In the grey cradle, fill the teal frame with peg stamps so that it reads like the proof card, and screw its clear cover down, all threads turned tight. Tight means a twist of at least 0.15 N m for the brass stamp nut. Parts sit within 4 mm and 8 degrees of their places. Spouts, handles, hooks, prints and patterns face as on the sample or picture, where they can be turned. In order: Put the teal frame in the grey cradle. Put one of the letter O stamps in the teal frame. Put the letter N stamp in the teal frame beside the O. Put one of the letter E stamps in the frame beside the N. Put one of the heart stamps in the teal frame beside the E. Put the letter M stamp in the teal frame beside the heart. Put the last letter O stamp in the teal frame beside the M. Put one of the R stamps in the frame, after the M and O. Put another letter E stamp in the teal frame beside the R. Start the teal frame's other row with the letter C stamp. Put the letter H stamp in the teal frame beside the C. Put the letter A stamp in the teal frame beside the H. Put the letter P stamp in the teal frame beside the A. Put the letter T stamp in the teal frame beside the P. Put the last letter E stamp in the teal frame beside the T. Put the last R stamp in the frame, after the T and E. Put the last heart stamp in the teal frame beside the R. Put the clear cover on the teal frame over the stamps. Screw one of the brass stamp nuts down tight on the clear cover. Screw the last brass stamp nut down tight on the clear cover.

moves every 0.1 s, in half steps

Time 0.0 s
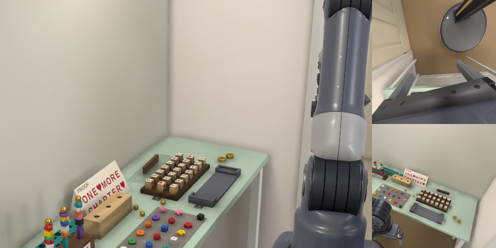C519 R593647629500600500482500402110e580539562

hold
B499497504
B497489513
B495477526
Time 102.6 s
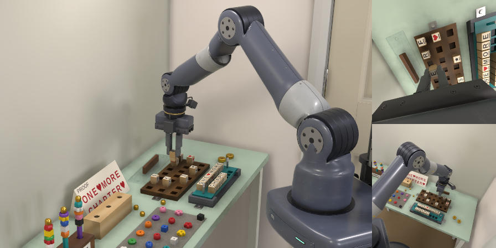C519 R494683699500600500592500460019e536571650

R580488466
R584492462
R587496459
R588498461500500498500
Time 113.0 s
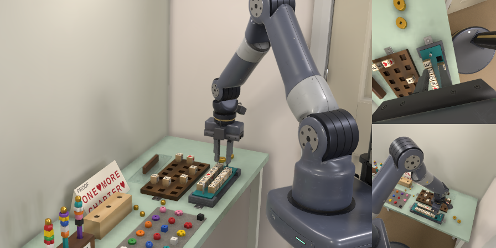C519 R529685693500600500592500461027e553559649

R427500567
R425504565
R427508565
R438512558
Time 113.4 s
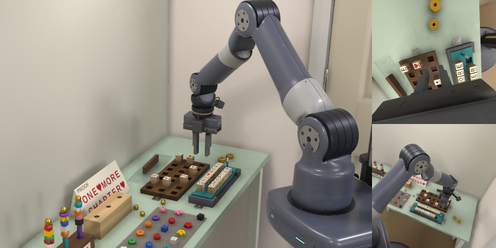C519 R513686707501600499592499460027e545570656

R449518547
R474528523
R491536505
R500528498
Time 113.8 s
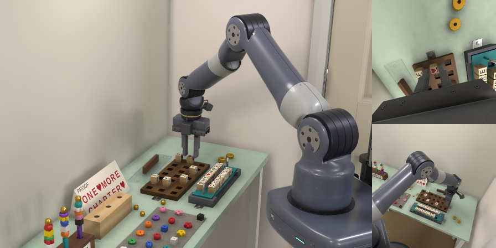C519 R506692714501600499592499460027e541579661

R500518498
hold
hold
R502498498
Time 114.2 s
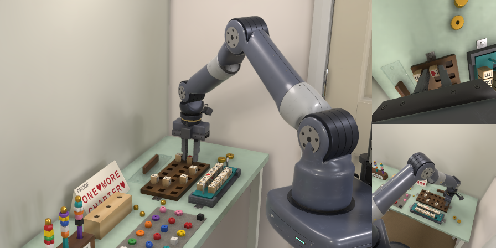C519 R506694714500600500592499460027e540581661

hold
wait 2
R500498496
R502498496
hold
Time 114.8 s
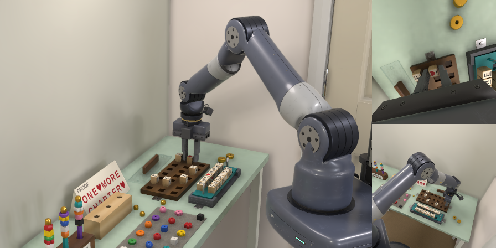C519 R506694714500600500592499460027e540580661

hold
R500498498500500500473
hold
hold
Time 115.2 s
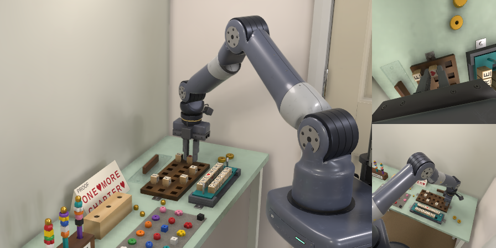C519 R506694714500600500592499460019e540580661

hold
hold
R500488500
R500474500
R504458496
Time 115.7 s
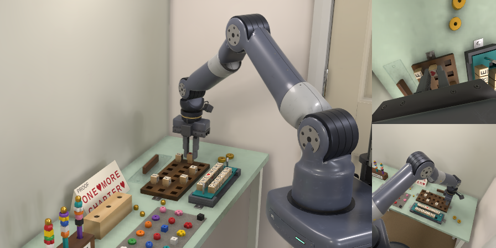C519 R506690714500600499592499460019e541579660

R509446493
R526452481
R550470463
R569484451
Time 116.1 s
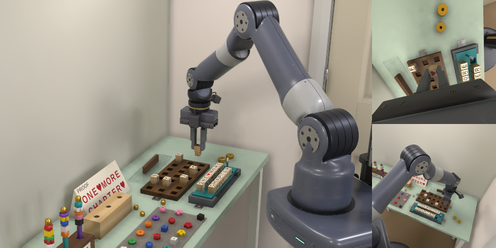C519 R514682708500600500592500461019e545569656

R578490444
R580496442
R582500442500500500500
R570504449
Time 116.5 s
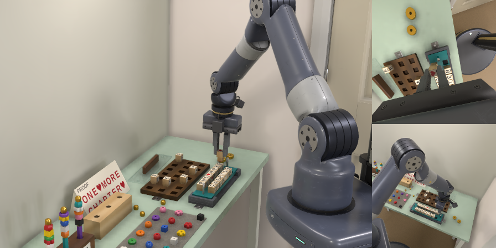C519 R531682696500600500592500460019e554558650

R552506461
R530506477
R513502491
R502500496
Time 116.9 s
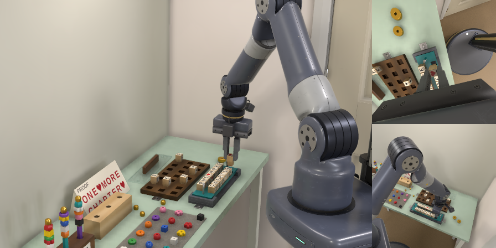C519 R536683692500600500592500460019e558556648

hold
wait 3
R498500500
hold
R500500500
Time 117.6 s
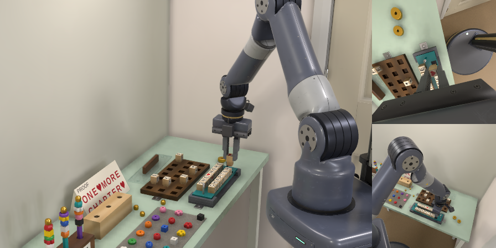C519 R536683692500600500592500461019e558556648

hold
hold
R500516498
R500532498
R500534498
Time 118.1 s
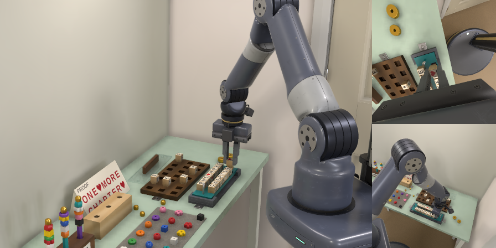C519 R536688692500600499592500460019e557558651

R500526500
R500522500
R500520498
R500512498
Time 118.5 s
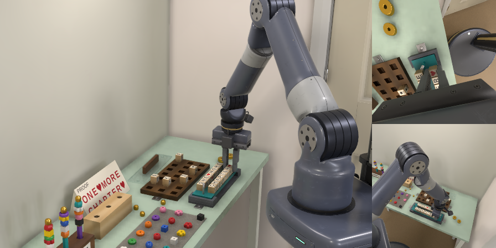C519 R536692692500600500592500460019e555561654

hold
hold
R500500498
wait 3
R500500498500500500510
R500500498500500500508
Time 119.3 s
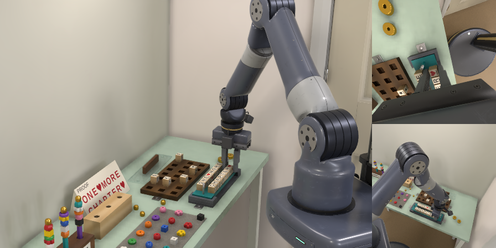C519 R536692692500600500592500461028e555561654

R500498500
R500498500
R500492500
R500478498
R498460500
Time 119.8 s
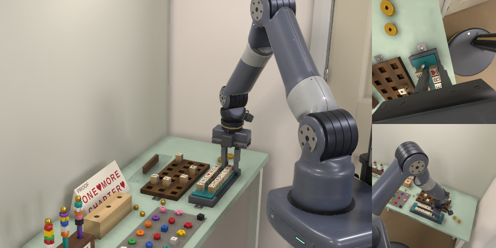C519 R536690692500600500592500461027e555560653

R490446501
R473452505
R448470513
R428492519500498500500
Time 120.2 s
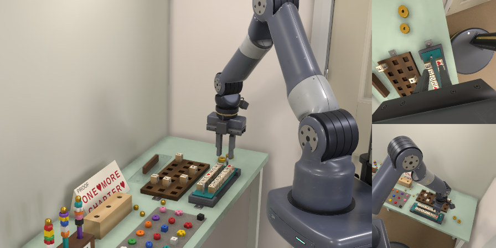C519 R530681694500600500592500460027e555557648

R411504521
R399510524500496500500
R397512526
R395512526500496502500
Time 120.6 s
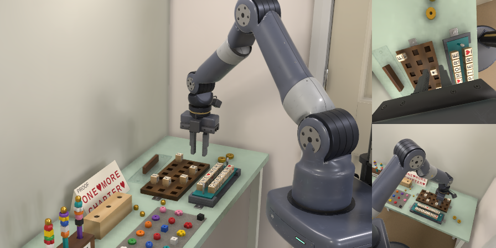C519 R509683699501600500593499463027e544565651

R397510526
R401510526502498500500
R405510525502496500500
R413508521
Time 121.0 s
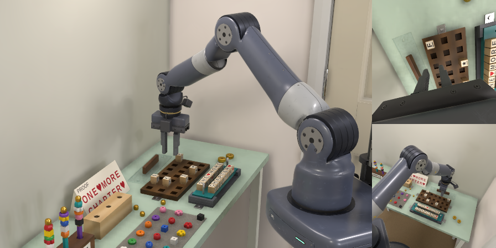C519 R487685706501600500594499465027e532579654

R430506517500498502500
R446506513
R467504507
R483500504
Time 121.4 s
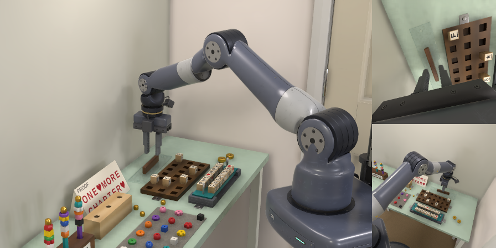C519 R475687709500600500594499466027e526589655

hold
hold
R502500498
hold
hold
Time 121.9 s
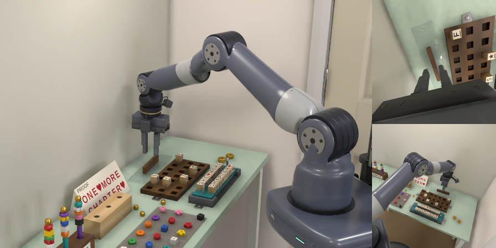C519 R474687709500600500594500466027e526590655

hold
R502496498
hold
R502498498
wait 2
R500514498
